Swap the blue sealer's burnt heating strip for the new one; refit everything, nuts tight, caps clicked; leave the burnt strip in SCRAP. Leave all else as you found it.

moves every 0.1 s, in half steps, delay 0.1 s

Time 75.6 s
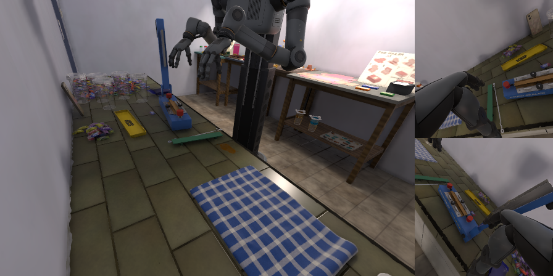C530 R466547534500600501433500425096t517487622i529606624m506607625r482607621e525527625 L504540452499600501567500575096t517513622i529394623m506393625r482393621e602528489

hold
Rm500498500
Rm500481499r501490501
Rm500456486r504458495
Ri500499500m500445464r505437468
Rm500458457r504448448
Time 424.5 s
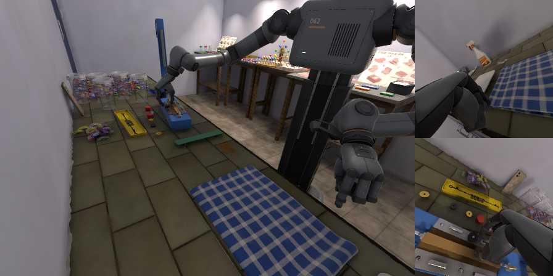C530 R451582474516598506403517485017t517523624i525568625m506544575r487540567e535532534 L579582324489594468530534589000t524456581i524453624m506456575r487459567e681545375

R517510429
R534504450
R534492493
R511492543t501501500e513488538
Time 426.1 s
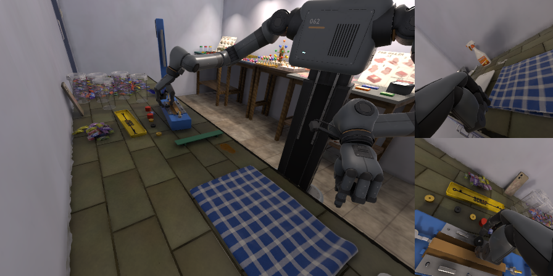C530 R453582469516598506403517485013t517527623i525568625m506544575r487540567e535533534 L578582324489594468530534589000t524456581i524453624m506456575r487459567e681545375

hold
hold
Rt499497500
R505500496
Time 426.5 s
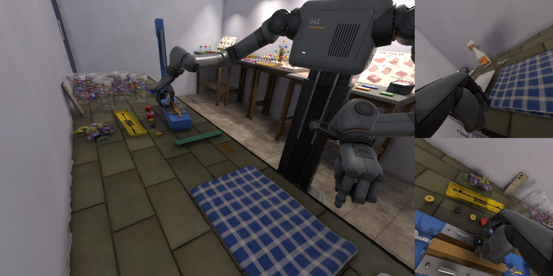C530 R453581469516598506403517485013t517527624i525568625m506544575r487540567e535533534 L578582324489594468530534589000t524456581i524453624m506456575r487459567e681545375

R517500484t499496500
R528500478
R509500516t500499500
R482500557t500501500
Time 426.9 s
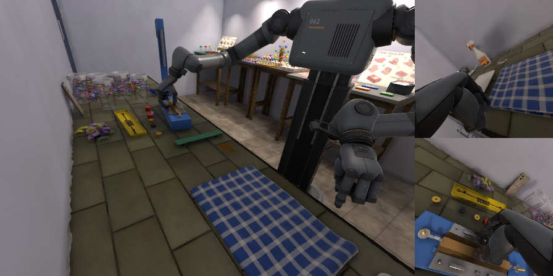C530 R457582467516598506403517484017t516523624i525568625m506544575r487540567e535534534 L578582324489594468530534589000t524456581i524453624m506456575r487459567e681545375

R464504549
R463510510i500496499
R487508458t500502500
R517508429502500499500t501504500
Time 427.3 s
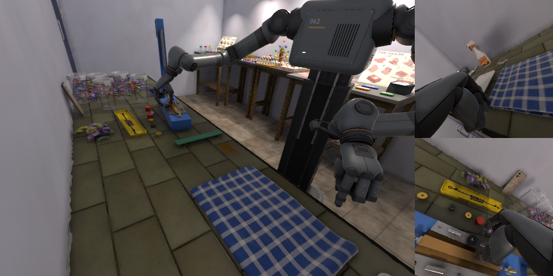C530 R451582471516598506403517485018t515521624i525567625m506544575r487540567e534533533 L578582324489594468531534589000t524456581i524453624m506456575r487459567e681545375

R536502451t503505500e501506491
R536494494
R510492548t501500500
R484500573
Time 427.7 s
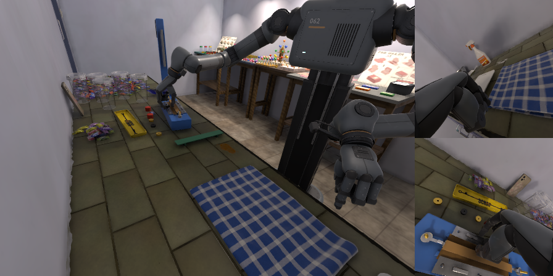C530 R457581465516598507403517485008t519531623i525567625m506544575r487540567e534533532 L578583323489594468530534589000t524456581i524453624m506456575r487459567e681545375

R464506551t499496500
R462512509t499498500
R487510456
R517508429
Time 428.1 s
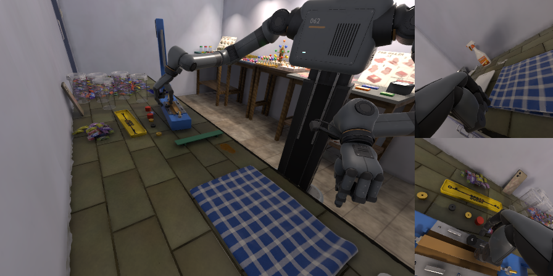C530 R451582471517598506403518485018t515522624i525568625m506544575r487540567e534532532 L578582324489594468531534589000t524456581i524453624m506456575r487459567e681545375

R536502449t502504500
R534492493
R510492546
R484498573
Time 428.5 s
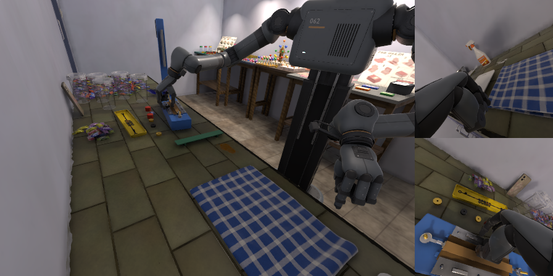C530 R456581465516598507403517485009t518531623i525567625m506544575r487540567e534534532 L578583323489594468530534589000t524456581i524453624m506456575r487459567e681545375

R466506550t499495501
R466510507
R491510456t499500500
R516508431
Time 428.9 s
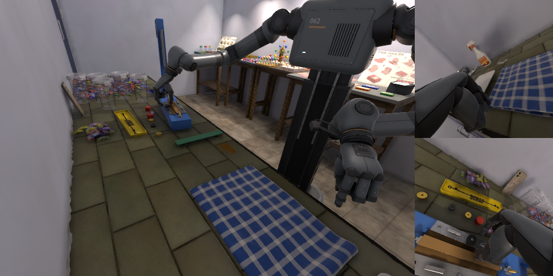C530 R451582473517598506403518485018t516521624i525568625m506544575r487540567e535532534 L578582324489594468530534589000t524456581i524453624m506456575r487459567e681545375

R521502466t502504499e498504494
R510498515t503504499
R502498527t503503499
R501498513t501502500
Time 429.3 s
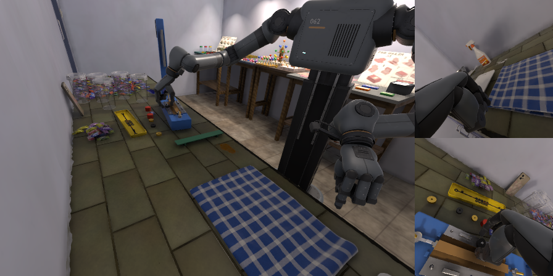C530 R454582469517598507403518485014t517526623i525567625m506544575r487540567e534533533 L578582324489594468530534589000t524456581i524453624m506456575r487459567e681545375

Rt500500501
hold
Rt499499500
hold
